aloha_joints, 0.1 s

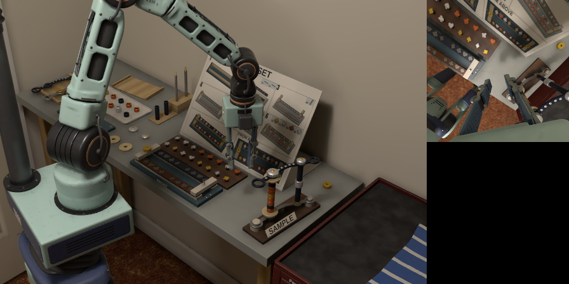R joints -27 22 -41 117 20 47 90, 439 -58 140, 0 0 -100, 90 -43 0, 38. Torso joints 395. Base. Camera -340 -1125 1093, 45 69 -56, 84 -54 0
[-0.466, 0.384, -0.713, 2.049, 0.341, 0.826, 1.569, 0.27, 0.395, 0.000, 0.000, 0.000]

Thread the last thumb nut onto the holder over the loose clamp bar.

[-0.347, 0.404, -0.611, 1.931, 0.294, 0.892, 1.189, 0.28, 0.395, 0.000, 0.000, 0.000]
